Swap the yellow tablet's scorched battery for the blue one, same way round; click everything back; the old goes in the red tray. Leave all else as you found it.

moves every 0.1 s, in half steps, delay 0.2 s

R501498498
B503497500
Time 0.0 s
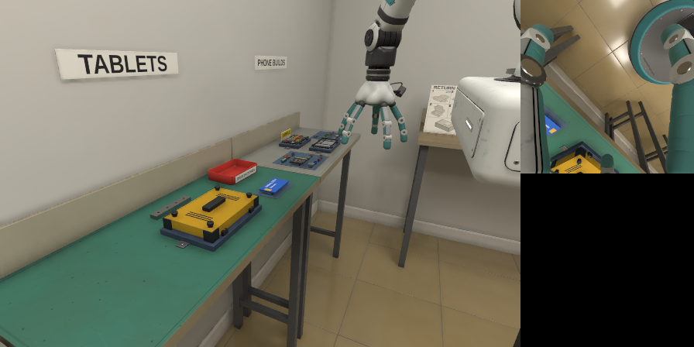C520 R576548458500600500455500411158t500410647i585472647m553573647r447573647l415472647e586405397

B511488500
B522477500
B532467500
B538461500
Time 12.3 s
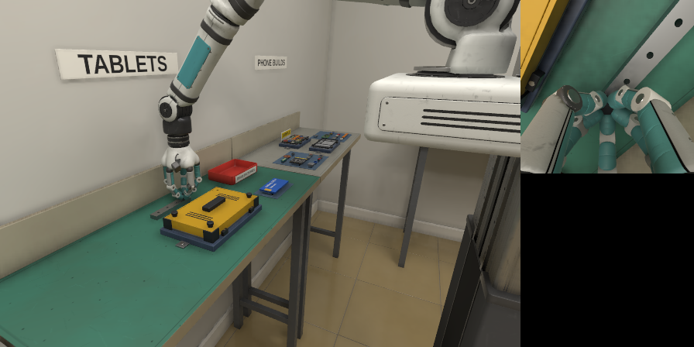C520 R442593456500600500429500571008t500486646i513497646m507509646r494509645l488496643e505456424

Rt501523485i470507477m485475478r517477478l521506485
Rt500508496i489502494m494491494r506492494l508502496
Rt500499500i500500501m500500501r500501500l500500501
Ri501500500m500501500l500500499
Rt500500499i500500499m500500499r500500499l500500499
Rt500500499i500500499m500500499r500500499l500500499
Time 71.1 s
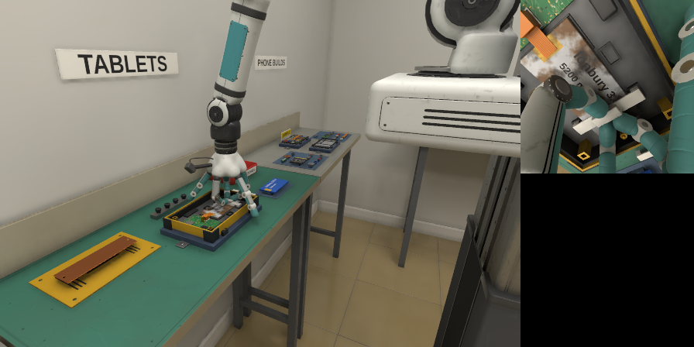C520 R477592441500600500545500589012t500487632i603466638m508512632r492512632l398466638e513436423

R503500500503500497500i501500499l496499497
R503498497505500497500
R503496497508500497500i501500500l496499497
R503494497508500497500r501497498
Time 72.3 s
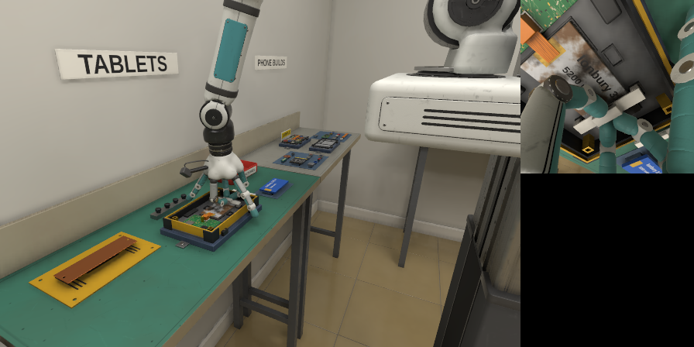C520 R476591440506599512545486588012t500487632i605466636m508512632r492512632l395466635e511435417

R505482507485500508500t500505497l502501502
R503478505482500508500t500506496i499500500r502494496l502501502
R503472503486500507500i499500501m498494496l502501502
R503470503i497501502
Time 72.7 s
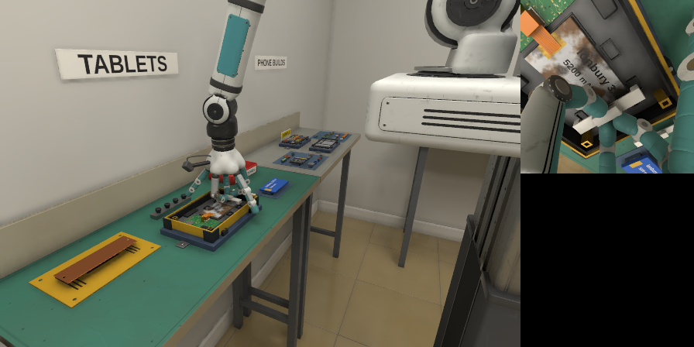C520 R477587441501600502545497589012t500487632i607465634m508512632r492512632l396466637e515432420

R503480500t500507495i496501503
Ri497501502r502493496l499500499
R502498501i497501502
R502498501
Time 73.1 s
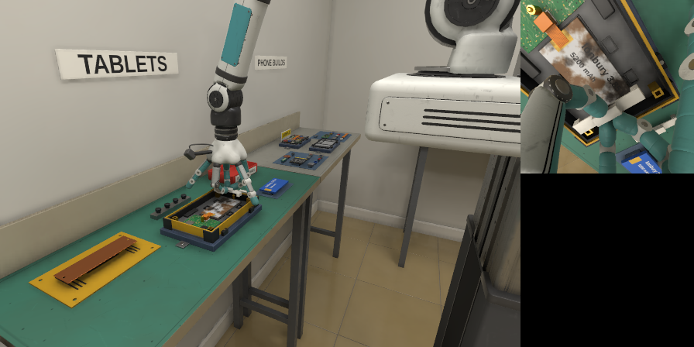C520 R477583441500600500545500589011t500487632i604466637m508512632r492512632l397467638e517429421

R501498498i497501502l502500501
R501494490i497501502l504501502
R498490477i495502503l505501503
R495490448i494502504l507502504
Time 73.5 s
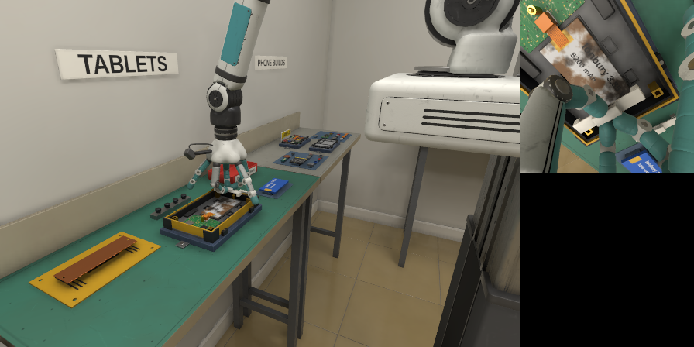C520 R477583440500600500545500589011t500487632i601467639m508512632r492511632l398467638e517429420

R490494423t500505496i494502504r501494496l507502504
R486498406t500505497i494502503m499495497r500495497l507502504
R487498399t500504498m500496498l506502503
R487498399i497501501r500496498
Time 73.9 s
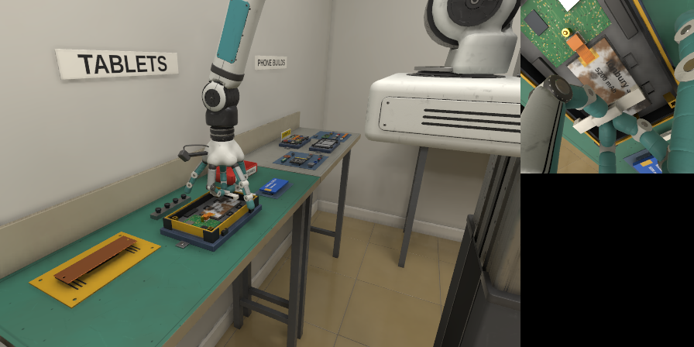C520 R475582428500600500545500589011t500487632i595469643m508511632r492511632l405469642e515427411

R487498399t500503498m500497498l502501501
R487500399l499500500
R487498399i502499499m501497499r499497498l498499499
R487498399498500499500i503499499l497499499
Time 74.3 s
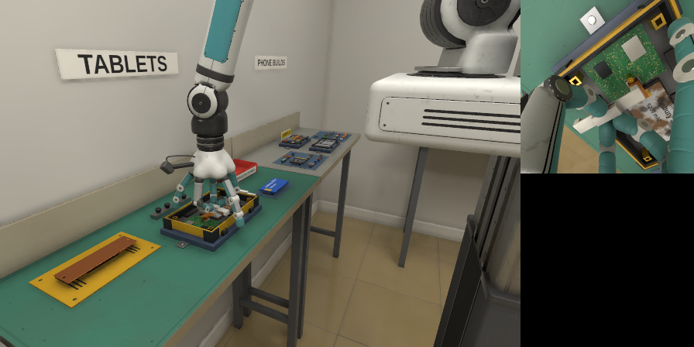C520 R471582406500600500546500589011t500487633i591471644m508511632r492511632l410471644e511426397

R487502402l497499498
R488518416497500500500i503499499r499497499
R492534435i502499499l498499499
R497548463l498499499
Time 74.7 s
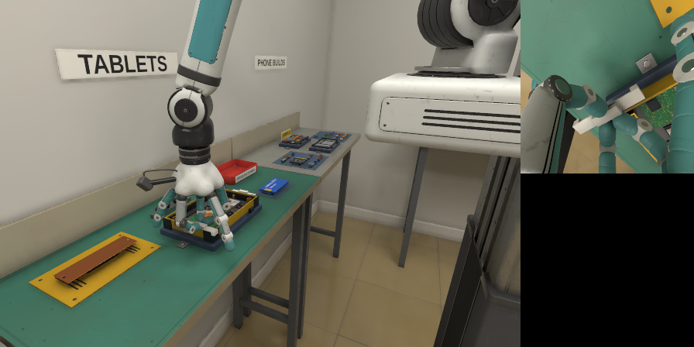C520 R467583385501600500545499589012t500487632i594469643m508511632r492511632l406469643e509428384

R500554484i501500499l498499499
R501546496
R500532500
R502520501
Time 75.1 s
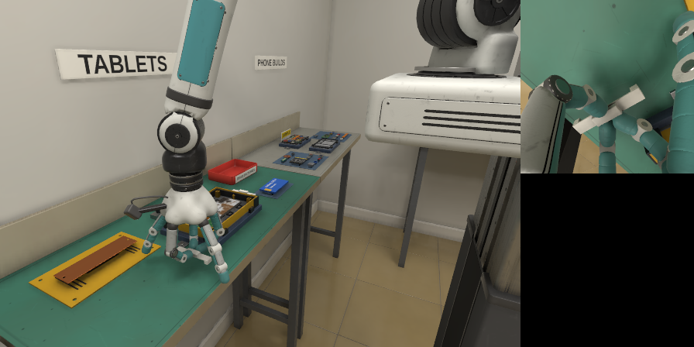C520 R466594378501600499546500589012t500487632i596469642m508511633r492511632l404469642e504437381

R504512501
R504504501
hold
Ri500499500l499500499
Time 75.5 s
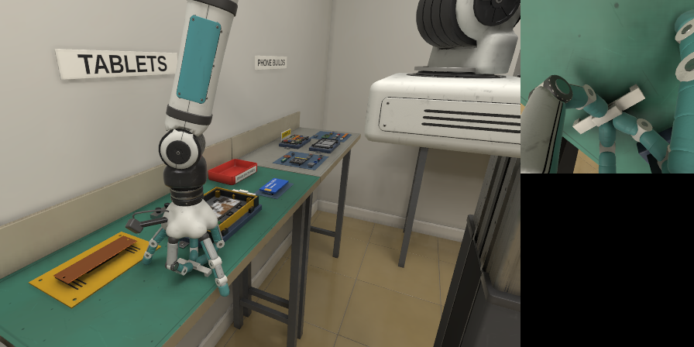C520 R466598378500600499546501589012t500487632i597469641m508511633r492511633l404468641e503440381

hold
R502500501t500502499i501500500m501498499r499498499l499500500
Rt500501500i500501500m500499500r500499500l500500501
Rt500499500m500501500r500501500l501500501
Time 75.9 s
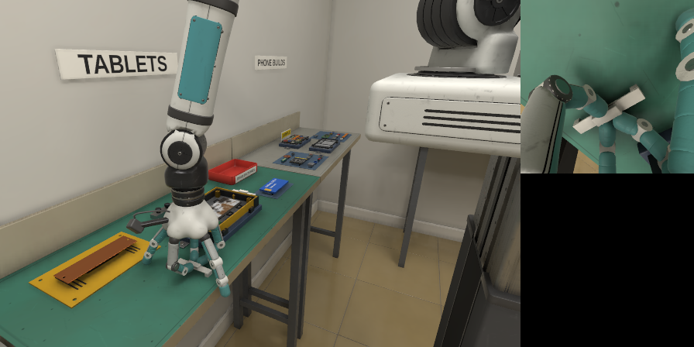C520 R466598378500600499546501589012t500487632i598468641m508512633r492511633l403468641e503440381

hold
Rt500499500m501501500r499501500l501500500
Rt500499500r499501500
Rt500496500m503503500r497503500
Ri499500500
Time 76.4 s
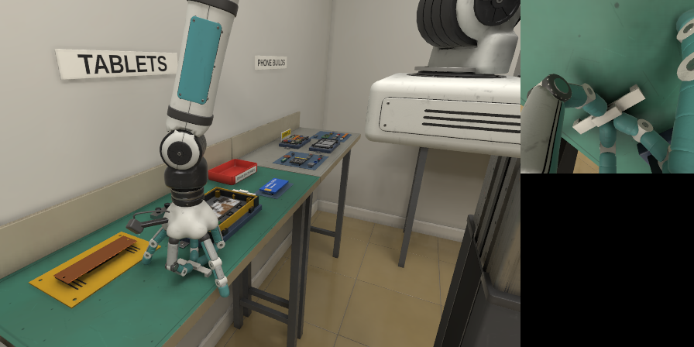C520 R466598378500600499546501589014t500485633i598469641m509513633r491513633l404468642e503440381

hold
Ri499500501
R503496500
R503484500
R502468501
